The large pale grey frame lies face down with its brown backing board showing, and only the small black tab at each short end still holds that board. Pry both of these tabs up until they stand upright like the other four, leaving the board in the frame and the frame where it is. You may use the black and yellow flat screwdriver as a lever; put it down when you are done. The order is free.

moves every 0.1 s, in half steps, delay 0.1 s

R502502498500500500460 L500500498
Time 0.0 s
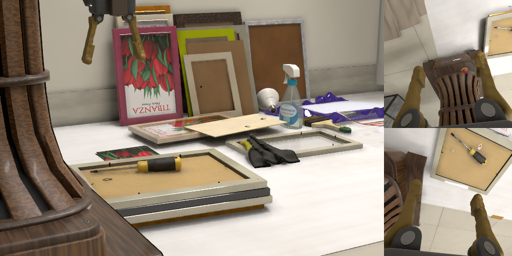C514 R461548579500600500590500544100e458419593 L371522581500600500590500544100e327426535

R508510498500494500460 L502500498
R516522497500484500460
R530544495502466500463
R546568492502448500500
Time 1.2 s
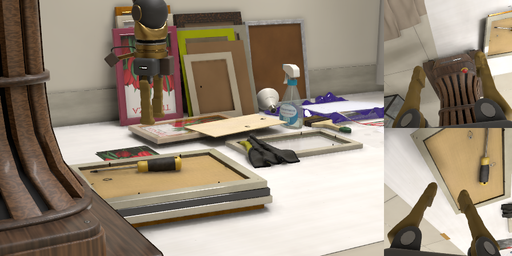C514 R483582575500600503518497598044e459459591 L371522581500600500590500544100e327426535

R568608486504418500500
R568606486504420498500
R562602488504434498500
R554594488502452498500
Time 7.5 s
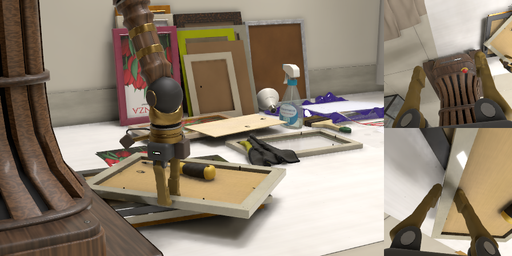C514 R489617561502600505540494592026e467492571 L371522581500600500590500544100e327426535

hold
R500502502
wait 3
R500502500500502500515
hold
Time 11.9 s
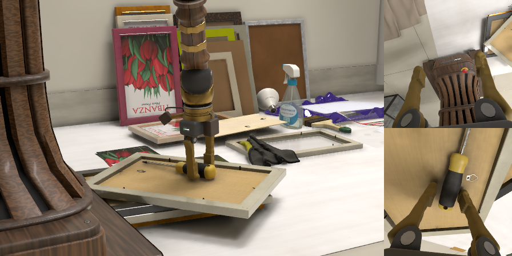C514 R506615599504600505561493579035e494494561 L371522581500600500590500544100e327426535

hold
hold
hold
hold
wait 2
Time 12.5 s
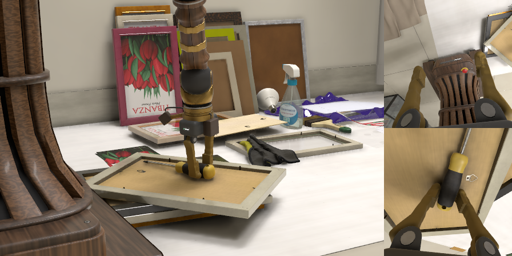C514 R506615599504600505561493579031e494494561 L371522581500600500590500544100e327426535

R502498498
hold
R502498498
hold
hold
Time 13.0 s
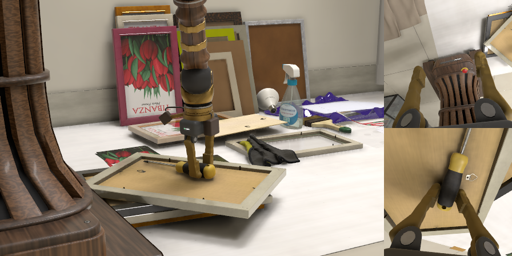C514 R506615599505600505561493579031e495493561 L371522581500600500590500544100e327426535

hold
R500496498
R500490498
R498478492500496500500
R498470486500490500500
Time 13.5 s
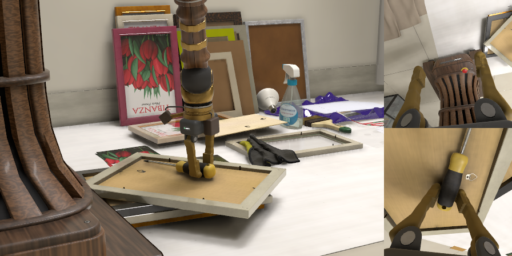C514 R506614599505600505561493579031e497491563 L371522581500600500590500544100e327426535

R497468474498480498500
R499470464496472496500
R499480458496466494500
R499488458496464492500
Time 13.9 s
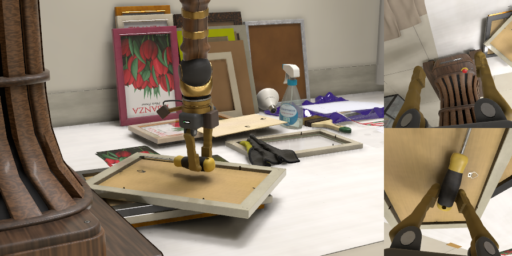C514 R506609595506600505552493585031e500482570 L371522581500600500590500544100e327426535

R501502464496470494500
R501512472496476496500
R501518482
R500518490
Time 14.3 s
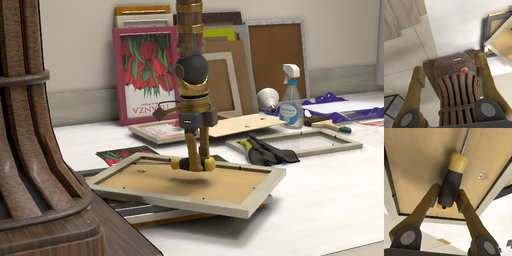C514 R506609591508600504539493592031e497481573 L371522581500600500590500544100e327426535

R498514496
R500508498
hold
hold
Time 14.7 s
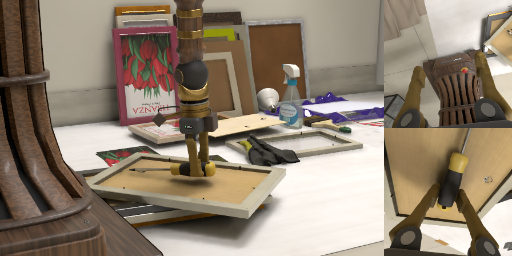C514 R506611589508600504536494593031e497483570 L371522581500600500590500544100e327426535

hold
R498502500
R494506502
R490510502500500498500
R488512504
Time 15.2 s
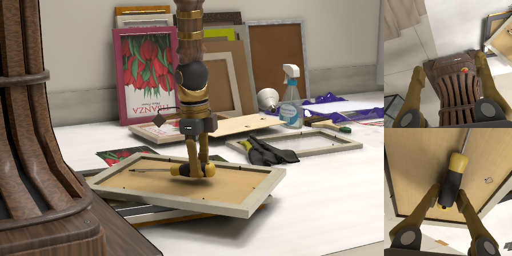C514 R505612590508600504536493593031e497484570 L371522581500600500590500544100e327426535

R486510502
R488508504
R486504504
R484502505
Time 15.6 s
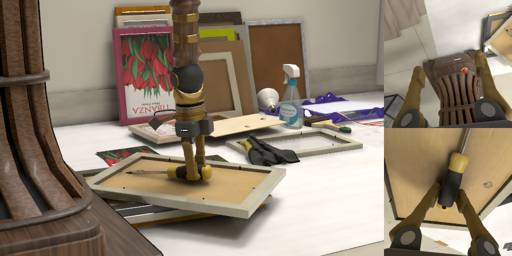C514 R503613591509600504536493593031e495486569 L371522581500600500590500544100e327426535

R486502504
R488500504
hold
hold
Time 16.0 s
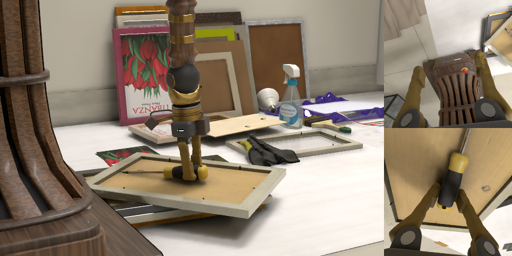C514 R501613591509600504536493593031e493486570 L371522581500600500590500544100e327426535

hold
hold
R500504498502500504500
R500506498502500506500
R500510498504500510500
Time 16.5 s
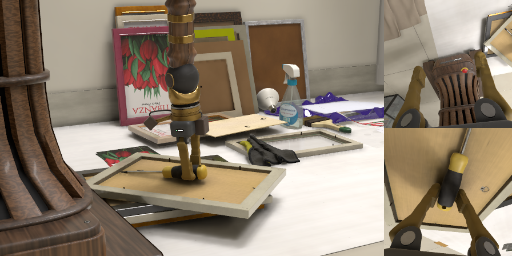C514 R501614591508600504536493593031e494486569 L371522581500600500590500544100e327426535

R502512498504500510500
R500512498504500510500
R500514498
R500516498504500506500
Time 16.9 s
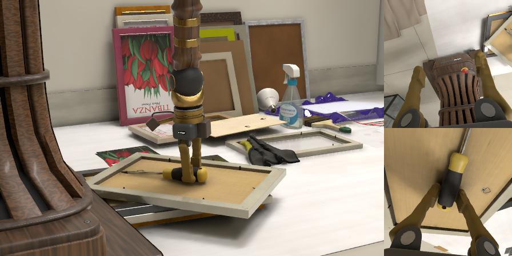C514 R501615591504600505536494593031e497488566 L371522581500600500590500544100e327426535

R500520498
hold
hold
hold
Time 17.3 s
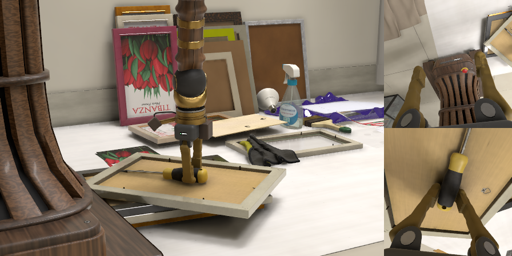C514 R501615591502600506536494593031e498489564 L371522581500600500590500544100e327426535

hold
hold
R500514496
R500510496
R502506496500500498500
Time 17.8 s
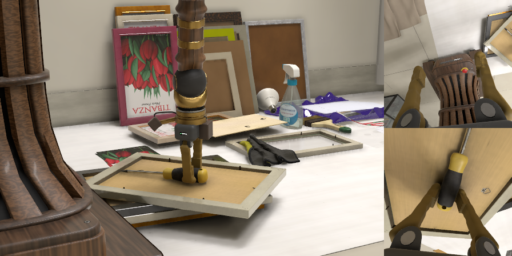C514 R501615591502600506536493593031e499489564 L371522581500600500590500544100e327426535

R506500496500500496500
R512494494
R518486489
R516474491498502498500
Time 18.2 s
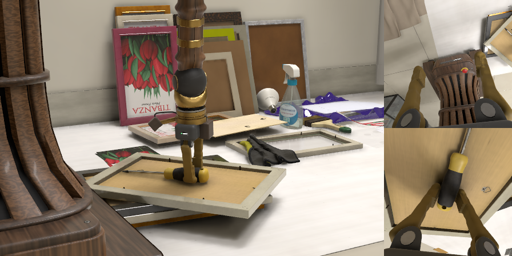C514 R502615591504600506536493593031e498488565 L371522581500600500590500544100e327426535

R508464494498508500500
R498460494498524500500
R492460496498542500500
R488470498498566498500
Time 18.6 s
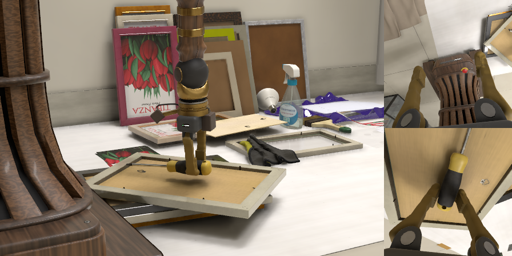C514 R503609590504600505542493591031e498482571 L371522581500600500590500544100e327426535

R488480500498586498500
R484490501498600498500
R482496501498606498500
R480498501498608500500
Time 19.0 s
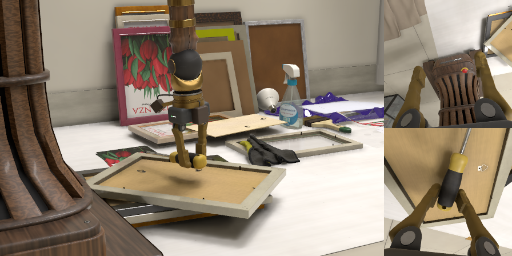C514 R501606590507600502577493563031e492477577 L371522581500600500590500544100e327426535

R480498501498608500500
R480498499498608500500
R480498501498608500500e490504502
R482498501498606500500
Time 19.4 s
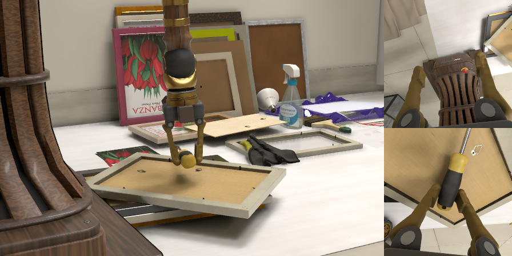C514 R498606590507600496599493509031e490477578 L371522581500600500590500544100e327426535

R482498503500608502500
R480498501500608502500
R480498501500608502500
R480498501498608502500
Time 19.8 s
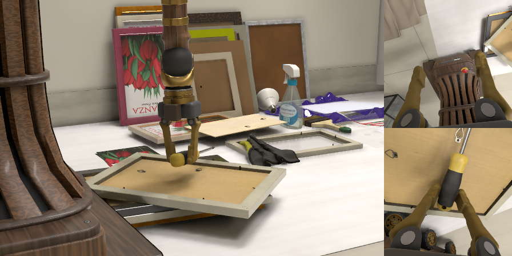C514 R495605590503600492588493453031e490477578 L371522581500600500590500544100e327426535

R480498503498608502500
R480498503498608502500
R480498503500608502500
R480498503500608502500
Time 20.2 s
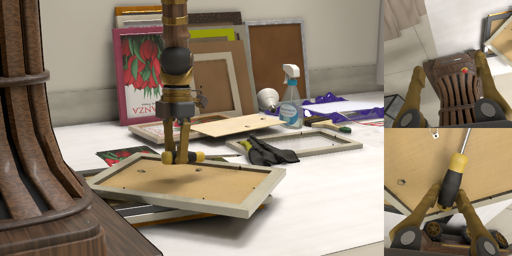C514 R492605591498600491546493412031e490476579 L371522581500600500590500544100e327426535

R482500503500604502500
R484506503500594502500
R486514502500578502500
R488526500500554502500
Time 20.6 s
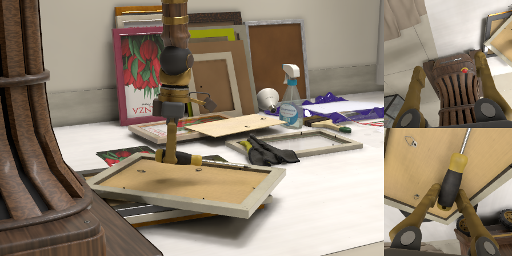C514 R489605591492600494493493400031e491476579 L371522581500600500590500544100e327426535

R490536498500532502500
R494536498
R496530498
R498518498
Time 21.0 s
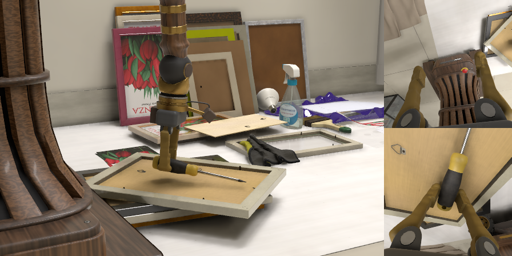C514 R487610592490599495474493404031e489482575 L371522581500600500590500544100e327426535

hold
hold
hold
R504504498500500498500
R508508496
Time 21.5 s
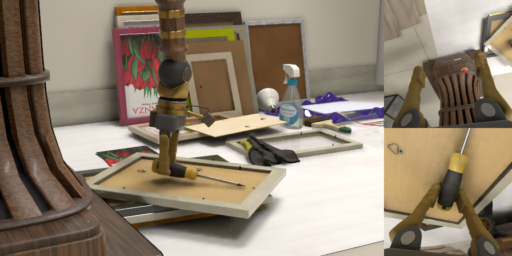C514 R487611592490599496474493404031e488484574 L371522581500600500590500544100e327426535

R512512496
R514512494500502500500
R514512494
R514508494
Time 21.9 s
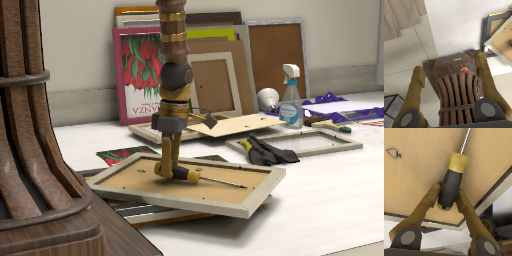C514 R488613591491600495474493404031e488485573 L371522581500600500590500544100e327426535

R514506494
R516504493
R514502494
R512502496
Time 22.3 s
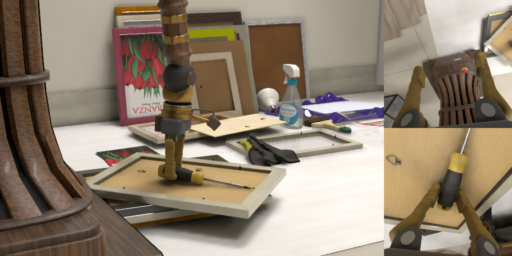C514 R490613591492600495473493404031e488487572 L371522581500600500590500544100e327426535

hold
hold
hold
R502502498500500498500
R502506498498500494500
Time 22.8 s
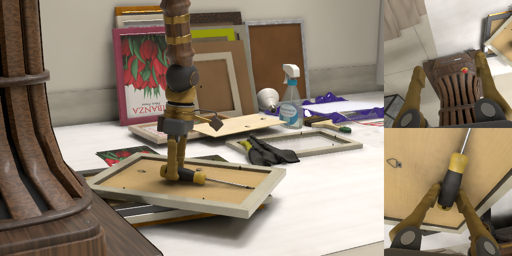C514 R491613591492600495473493404031e489487571 L371522581500600500590500544100e327426535

R502510498498500490500
R502512498498500490500
R502512496498500490500
R500514496
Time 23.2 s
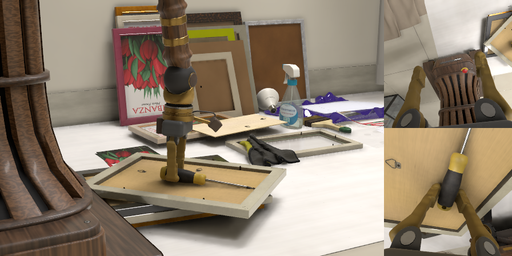C514 R491614590495600495473493404031e486488571 L371522581500600500590500544100e327426535

R500518496
R500520496498498494500
hold
hold
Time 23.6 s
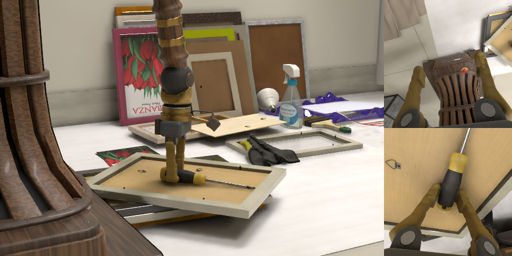C514 R491615591498600494472493404031e484489571 L371522581500600500590500544100e327426535

hold
hold
R500514494502498502500
R500510496
R500504496502498504500
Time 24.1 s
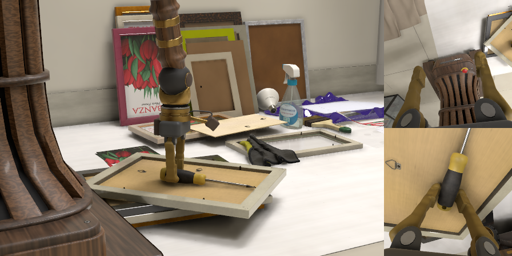C514 R491615591499600493472493404031e483489571 L371522581500600500590500544100e327426535

R496498498
R490494500
R482490505500494504500
R482490509500488502500
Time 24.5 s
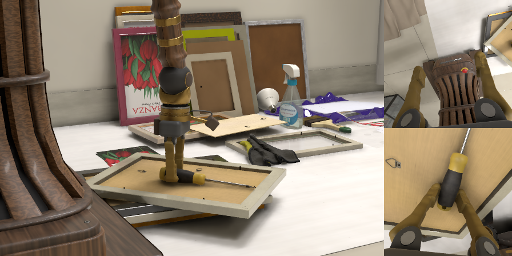C514 R490615591497600494473494404031e484488572 L371522581500600500590500544100e327426535

R490492512500480500500
R498498514500474500500
R504504512500474500500
R506508508500480500500
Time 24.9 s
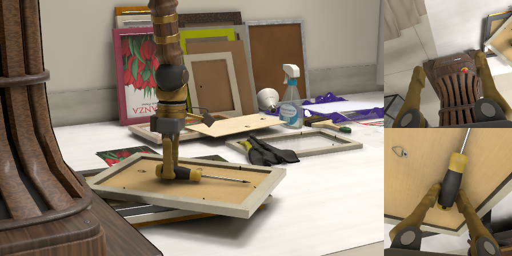C514 R489614593498600494483493402031e483487573 L371522581500600500590500544100e327426535

R504508504500488500500
hold
hold
hold
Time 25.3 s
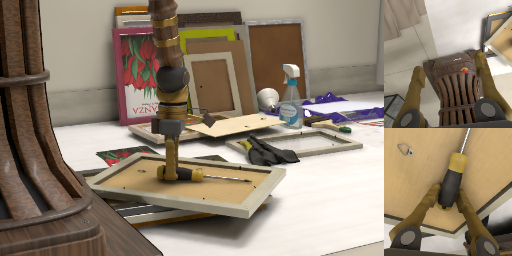C514 R489615594498600493490493401031e482490571 L371522581500600500590500544100e327426535

hold
R500502498500500500514
hold
hold
hold
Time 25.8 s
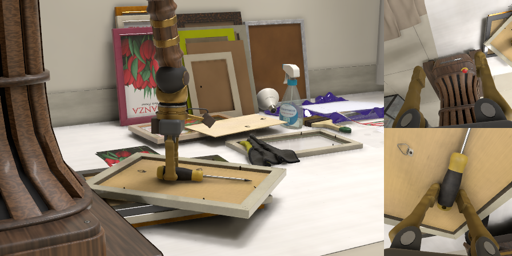C514 R489615594498600493490493401041e482490571 L371522581500600500590500544100e327426535

R502496498
R504486498
R508472498500498500500
R520458491502490498500
